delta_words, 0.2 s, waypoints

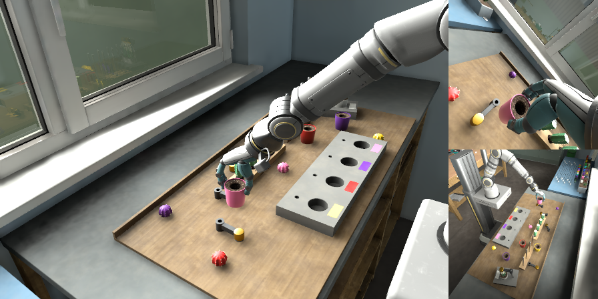R 2 491 654, 0 100 0, -85 0 53, 42, tips 13 12 105, 20 67 105, 5 66 105. Base. Camera 615, -3 52 86, 100 5 0

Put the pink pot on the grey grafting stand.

R right 133 up 12 away 103 cw 26 close 15t501510499i500494500m500495499 B500501500
